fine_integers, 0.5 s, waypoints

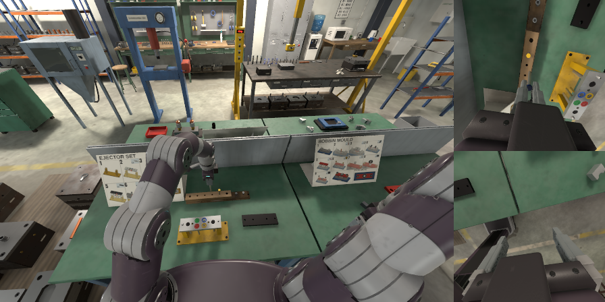R 239 -500 258, 0 0 -100, 0 -100 0, 94. L 510 74 187, 1 0 -100, -100 -7 -1, 12. Base. Camera 25 -4 860, 72 -1 -69, -2 -100 0
23911,-49987,25766,-31393,-2,43,9400,51007,7438,18685,-22915,21411,-192,1151,0,0,0

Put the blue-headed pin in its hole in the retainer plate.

23813,-49970,25801,-31409,-2,36,9400,33254,11048,22912,-22945,21443,-99,0,4,-4,-1
